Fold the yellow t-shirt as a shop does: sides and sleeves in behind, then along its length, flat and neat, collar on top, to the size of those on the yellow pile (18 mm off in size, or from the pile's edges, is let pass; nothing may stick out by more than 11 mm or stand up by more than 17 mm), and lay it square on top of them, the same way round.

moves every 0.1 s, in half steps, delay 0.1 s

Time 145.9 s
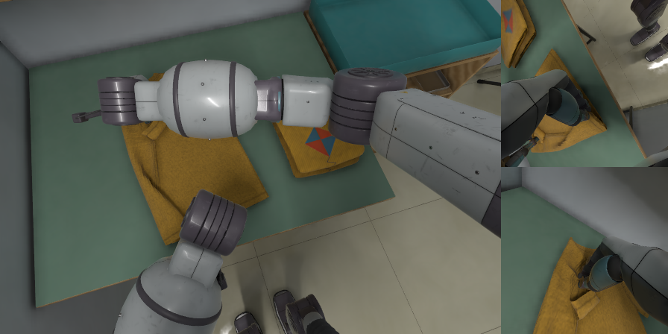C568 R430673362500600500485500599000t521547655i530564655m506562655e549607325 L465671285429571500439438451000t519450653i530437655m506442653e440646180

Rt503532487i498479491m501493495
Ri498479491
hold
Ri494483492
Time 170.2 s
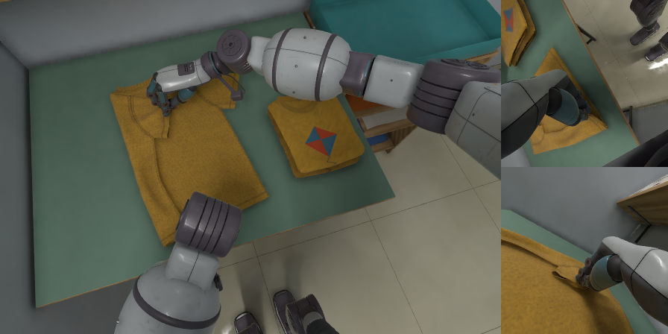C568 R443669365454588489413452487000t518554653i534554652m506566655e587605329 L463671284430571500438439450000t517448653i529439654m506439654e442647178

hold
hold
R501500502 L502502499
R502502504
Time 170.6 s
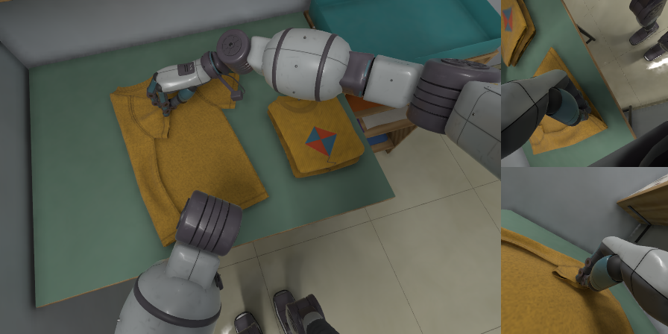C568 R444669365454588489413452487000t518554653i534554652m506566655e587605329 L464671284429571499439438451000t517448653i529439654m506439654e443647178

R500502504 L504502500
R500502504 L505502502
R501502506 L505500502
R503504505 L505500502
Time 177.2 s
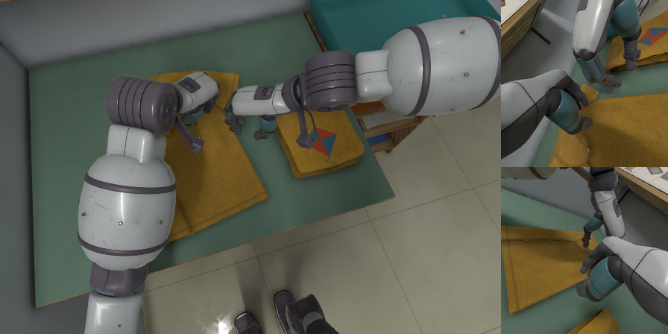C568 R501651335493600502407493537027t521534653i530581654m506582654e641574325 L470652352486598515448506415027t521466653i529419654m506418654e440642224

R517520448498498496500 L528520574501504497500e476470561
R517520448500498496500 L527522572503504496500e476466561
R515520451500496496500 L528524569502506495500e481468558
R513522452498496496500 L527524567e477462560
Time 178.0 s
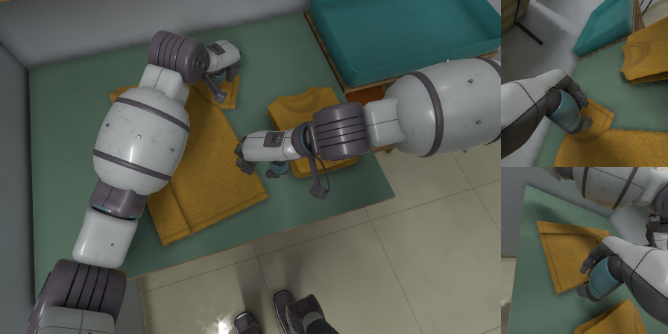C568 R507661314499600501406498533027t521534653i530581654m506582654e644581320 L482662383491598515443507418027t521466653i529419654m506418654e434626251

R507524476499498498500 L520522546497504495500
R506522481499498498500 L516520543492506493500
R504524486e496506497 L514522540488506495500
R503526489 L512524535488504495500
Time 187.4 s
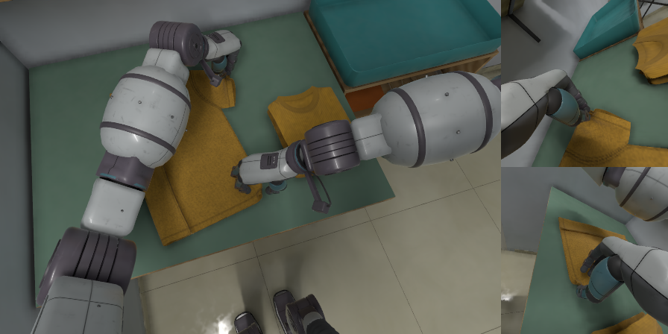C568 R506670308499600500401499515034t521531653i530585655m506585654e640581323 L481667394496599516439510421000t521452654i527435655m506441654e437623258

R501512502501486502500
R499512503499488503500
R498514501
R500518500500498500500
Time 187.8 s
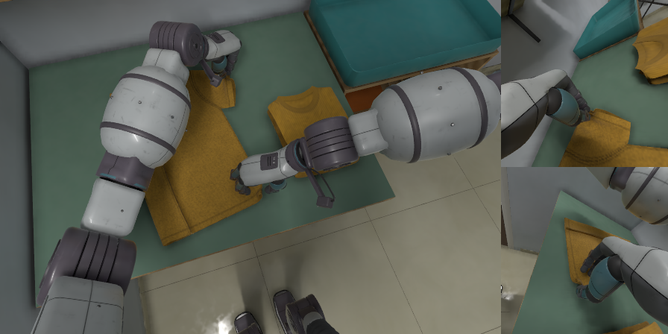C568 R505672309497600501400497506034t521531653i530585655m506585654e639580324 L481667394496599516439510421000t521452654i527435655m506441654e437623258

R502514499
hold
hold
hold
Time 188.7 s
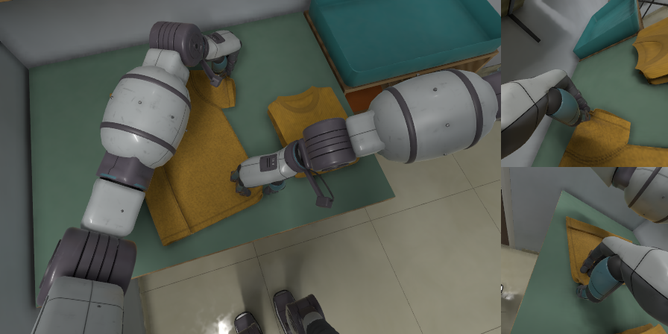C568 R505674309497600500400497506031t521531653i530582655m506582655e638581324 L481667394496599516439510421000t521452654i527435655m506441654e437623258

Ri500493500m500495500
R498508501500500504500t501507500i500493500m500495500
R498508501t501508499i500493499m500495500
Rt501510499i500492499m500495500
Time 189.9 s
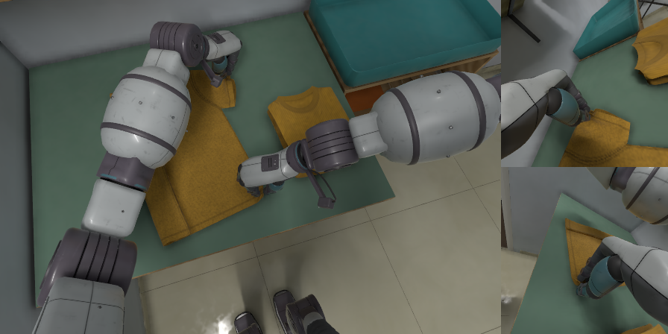C568 R505673308495600500400495506008t520532656i530558653m506563655e639581323 L482666394496599516439510421000t521452654i527435655m506441654e437623258

Rt501520497
Rt501521497
hold
Ri500502501
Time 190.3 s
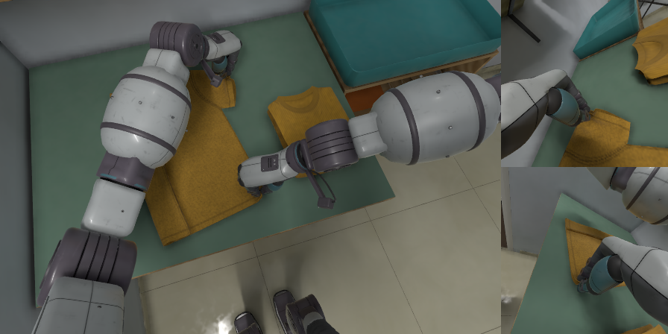C568 R505673308495600501400495506000t520540656i530558653m506561655e639581323 L482666394496599516439510421000t521452654i527435655m506441654e437623258

Rt502522494i500496499m500497498
Rt503531489i499489495m501494496
Rt504537486i498484492m501492495
hold
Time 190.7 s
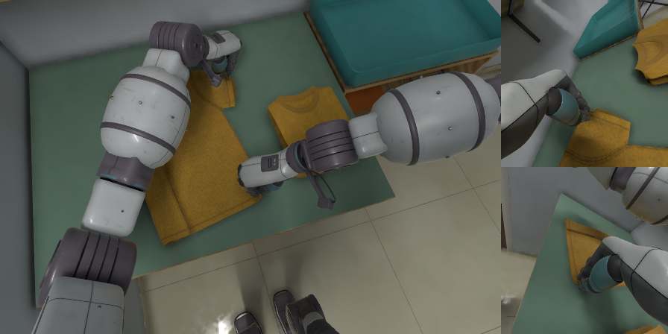C568 R505674308494600501400494506000t520545655i531559654m506559653e640581323 L482666394496599516439510421000t521452654i527435655m506441654e437623258

Rt505534487i497484493
Ri496490495
hold
Ri497487494
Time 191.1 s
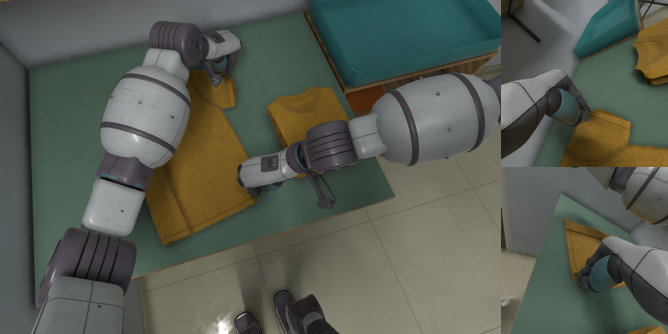C568 R504674308493600500400493506000t519549654i530556653m505560654e640582323 L481666394496599516439510421000t521452654i527435655m506441654e437623258

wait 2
Ri497489495
hold
R499508503
Rt506528489
hold
R499504503500500500500
R500498500499500498500
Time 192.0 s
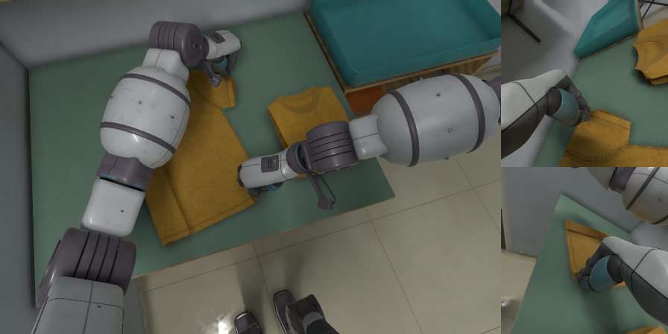C568 R504674308493600501400493506000t518550653i531555652m505560654e640582322 L481666394496599516439510421000t521452654i527435655m506441654e437623258

R499492498500500496500
R500486496502500495500
R499484494502500495500
R499486494504500495500
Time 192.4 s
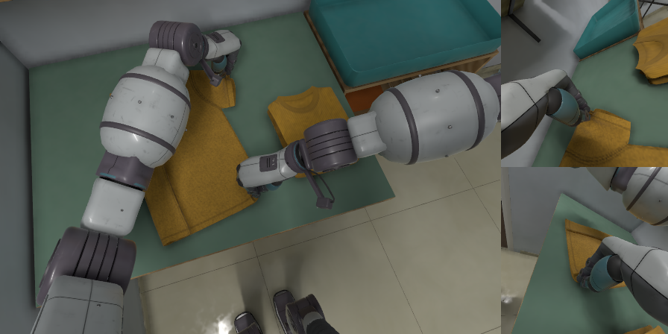C568 R504672308496600501400496506000t517551653i531555652m505561654e639581324 L481666394496599516439510421000t521452654i527435655m506441654e437623258

R499488494506500494500
R497490495506500494500e490498507
R496490497507500496500
R495492496507498496500
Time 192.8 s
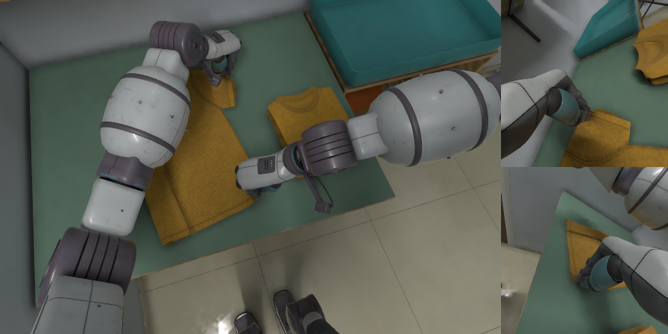C568 R504669307500600505400500506000t517551653i531555652m505561654e637581325 L481666394496599516439510421000t521452654i527435655m506441654e437622258

R496496493504498495500
R495498496504500495500
hold
R499500498
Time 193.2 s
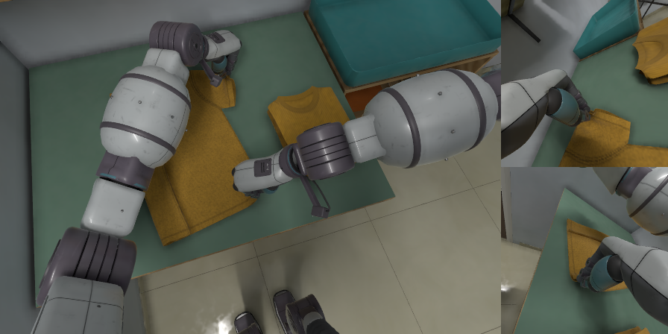C568 R503668306503600509400502506000t517551653i531555652m505561654e635582325 L481666394496599516439510421000t521452654i527435655m506441654e437622258

hold
hold
hold
Le511508499
L500500500e531520495
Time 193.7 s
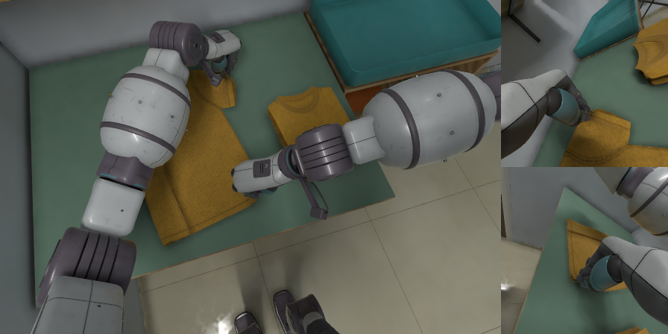C568 R503668306503600509400502506000t517551653i531555652m505561654e635582325 L481666394496599516439510421000t521452654i527435655m506441654e438623258

Le546526493
Le552524495
Le541518496
hold
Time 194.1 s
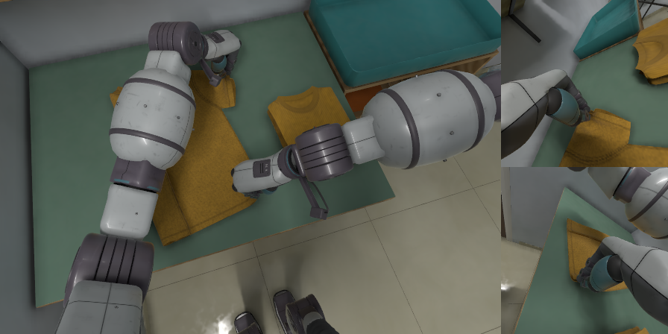C568 R503668306503600509400502506000t517551653i531555652m505561654e635582326 L482666394497599515439510421000t521452654i527435655m506441654e447628257

hold
hold
hold
hold
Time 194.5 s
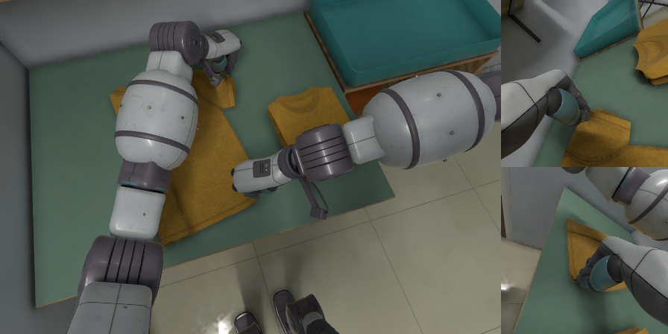C568 R503668306503600509400503506000t517551653i531555652m505561654e635582326 L481667394496599515439510421000t521452654i527435655m506441654e448628257

hold
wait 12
R499498498502500499500 L494496497502500499500
R499496498504498498500 L487490493e477496492
R496494497503496496500 L484488491502500499500e465492489
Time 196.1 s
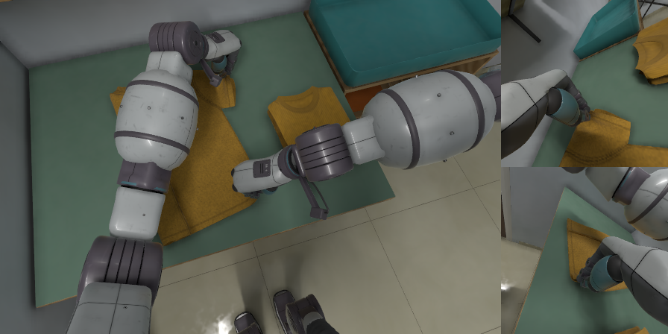C568 R503668306503599510400503506000t517551653i531555652m505561654e635582326 L481666394497599516439511421000t521452654i527435655m506441654e447628256

R495492496503496496500 L482486492504500498500e465492489
R496494493503496496500 L480490488e466496487
R495492496503496496500 L480486488502498499500e463494486
R495492496503496496500 L478484489504498498500e457490487
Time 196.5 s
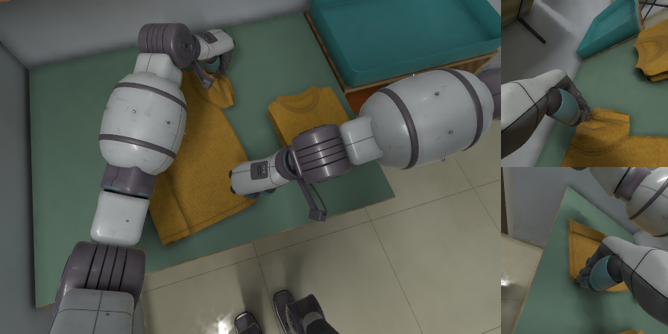C568 R503667305506599512400505503000t517551653i531555652m505561654e633582327 L477663391497598518439512421000t521452654i527435655m506441654e440627254

R494492494503496496500 L477486487504500498500e464494483
R494494492504496495500 L476490485504500498500e474500482
R493494495504496495500 L473488487504498498500
R492494493504496495500 L473486487504498498500
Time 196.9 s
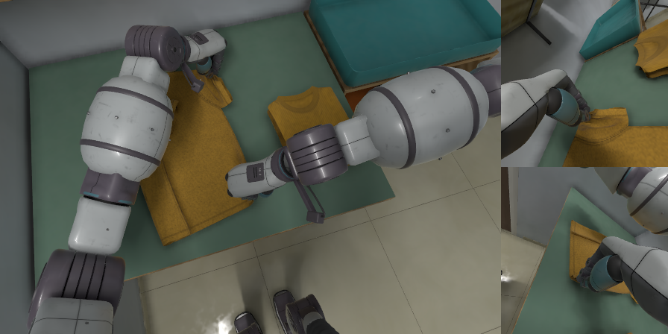C568 R502665304508599515400508500000t517551653i531555652m505561654e629582329 L471660389498598521440515421000t521452654i527435655m506441654e431626249

R492494493504494495500 L472492486504500498500
R490494494504494495500 L471496484504500498500
R487494493504496495500 L469494485504498498500
R488496490504496495500 L466498484503498496500
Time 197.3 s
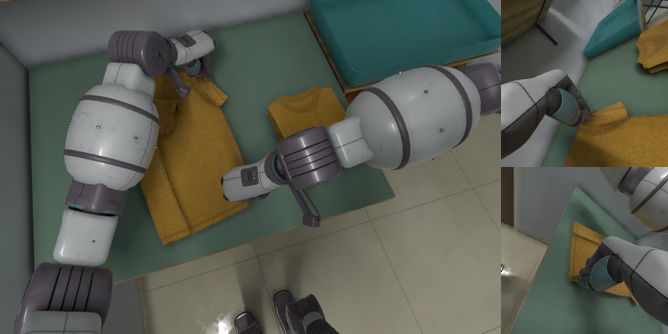C568 R500663303511598519401512496000t517551653i531555652m505561654e625583331 L465658385499597524441519421000t521452654i527435655m506441654e427627244

R488498490504494495500 L466502484503500496500
R488500490503494494500 L466504482502500495500
R485500490505494493500 L466504482502500495500
R484500491507494492500 L464504483502500495500
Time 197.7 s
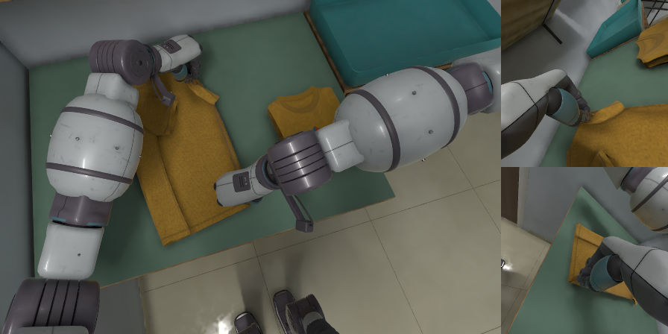C568 R497663301514597521401515493000t517551653i531555652m505561654e620584333 L459658382501597525442521421000t521452654i527435655m506441654e424627240

R483502489509492491500 L464504483502500495500
R480504488510492488500 L464506483502500495500
R478504489510494488500e440506516 L463506481502498495500
R477504487508494489500e440506516 L463506481502498495500
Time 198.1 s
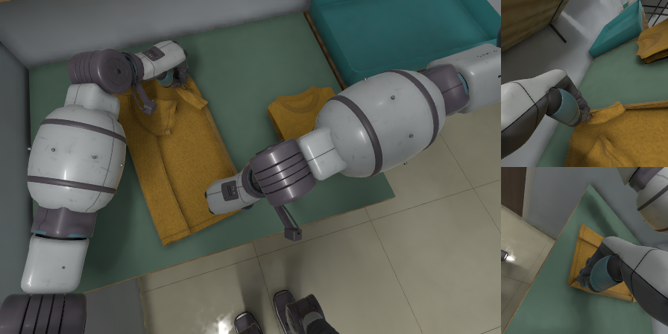C568 R494663299519594528403523489000t517551653i531555652m505561654e610586335 L451659379505596527443525422000t521452654i527435655m506441654e419627235

R477504487508494489500 L466506482502500495500
R479506486508494489500 L466510482501500493500
R478504489509492491500 L466506484
R480506488508492489500 L466508484502498495500
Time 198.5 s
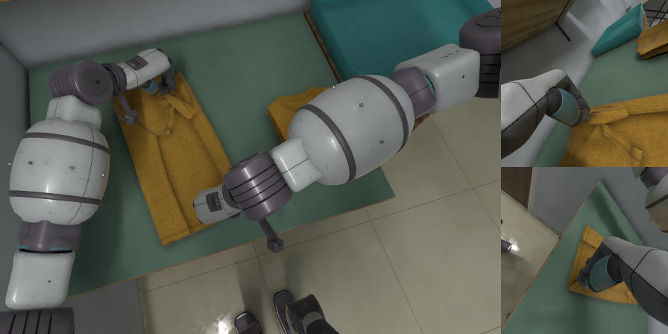C568 R489664297526590536406532486000t517551653i531555652m505561654e595589338 L442660374510595528445529421000t521452654i527435655m506441654e415628229

R482506487508494489500 L467508486501498493500
R481506490507496492500 L467508486
R482506492505496493500 L470508486500500496500
R485508492505496493500 L472512486502500495500
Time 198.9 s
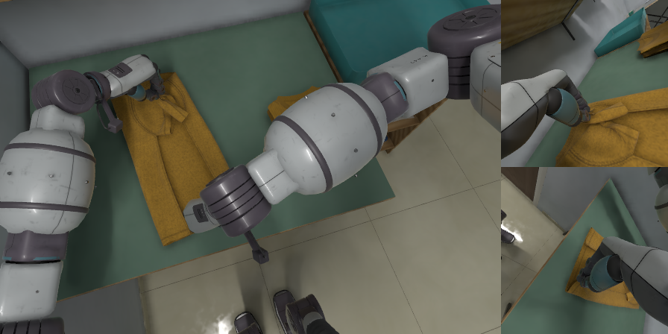C568 R485666295530586541410540484000t517551653i531555652m505561654e584591339 L436662371513595528447531421000t521452654i527435655m506441654e413627225

R485508490505494493500 L472510486502498495500
R485510490505494493500 L475510486500498496500
R486510491505496493500 L476510488500500496500
R487510493505496493500 L476512488500500496500
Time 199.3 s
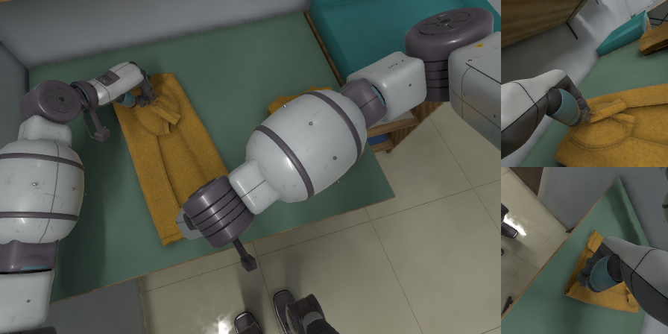C568 R482667293533583545413545482000t517551653i531555652m505561654e578592339 L430664368516594529449533421000t521452654i527435655m506441654e412628222

R487510493503496494500 L476510490500498496500
R490508494503498494500 L479510491500498496500
R490508494504498495500e472498499 L481510490
R490508494504496495500 L484510491501500497500
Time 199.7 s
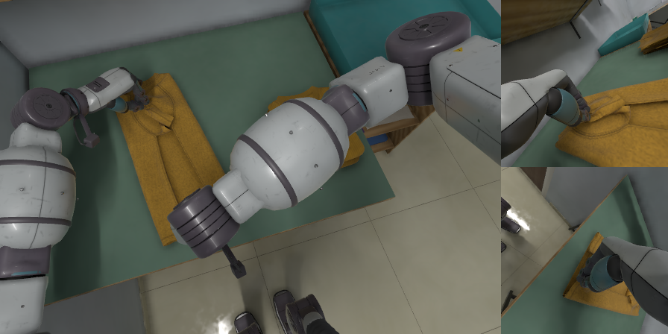C568 R480669292536579549416550481000t517551653i531555652m505561654e571593338 L426666366520594529451535421000t521452654i527435655m506441654e411628220

R493506495 L485506492
L491506496
hold
R501500502500500500500
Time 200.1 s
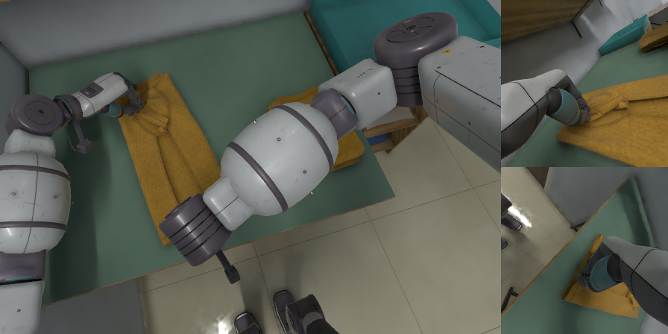C568 R478671291537578551417552481000t517552653i531555652m505561654e567593337 L422668364521593530451536421000t521452654i527435655m506441654e411628219

hold
hold
R497500499
hold
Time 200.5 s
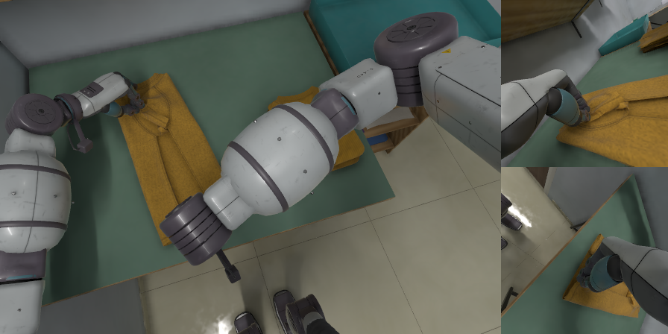C568 R478671291537578551417552481000t517552653i531555652m505561654e567593337 L423668365521593530451536421000t521452654i527435655m506441654e411628219

R500500500
hold
hold
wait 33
Le507506501
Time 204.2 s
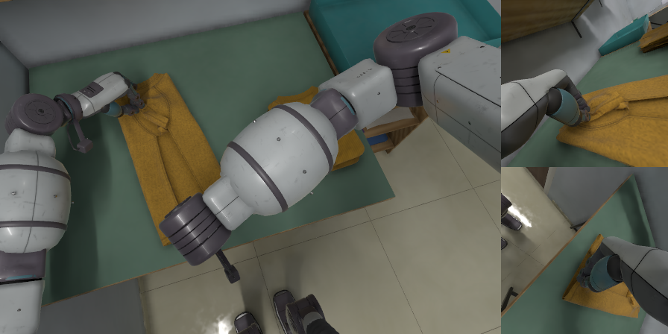C568 R478671291537578551417552481000t517552653i531555652m505561654e567593337 L423668365521593530451536421000t521452654i527435655m506441654e411628219

Le525518505
Le543526509
Le550528514
L498498501500500500500e551526516
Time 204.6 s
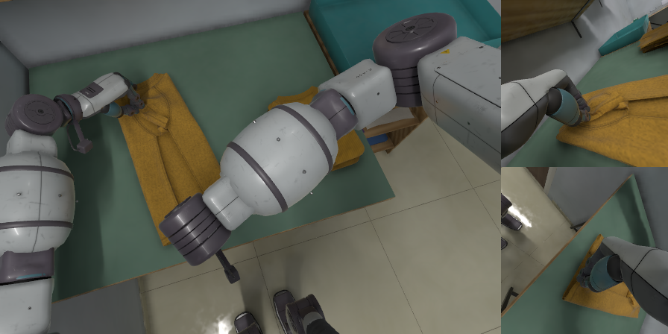C568 R478671291537578551417553481000t517552653i531555652m505561654e567593337 L423668365521593530451536421000t521452654i527435655m506441654e416631220

Le550524514
hold
hold
L500502500
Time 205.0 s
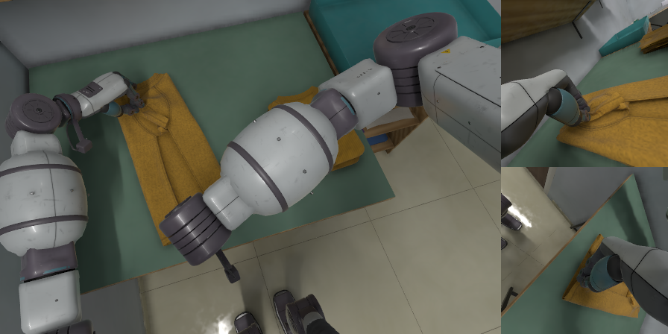C568 R478671291537578551417552481000t517552653i531555652m505561654e567593337 L422668365521593530451537421000t521452654i527435655m506441654e425635223

hold
hold
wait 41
R497500499 L497500499
R496500497
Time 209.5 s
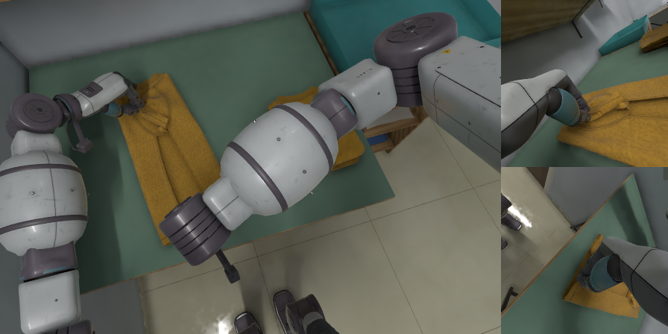C568 R478671291537578551417552481000t517552653i531555652m505561654e567593337 L423668365521593530451536421000t521452654i527435656m506441654e425635223

R494500497 L495502498503498501500
R494502497 L493502499
R493502495 L493502499504498503500
R491500496 L491500500
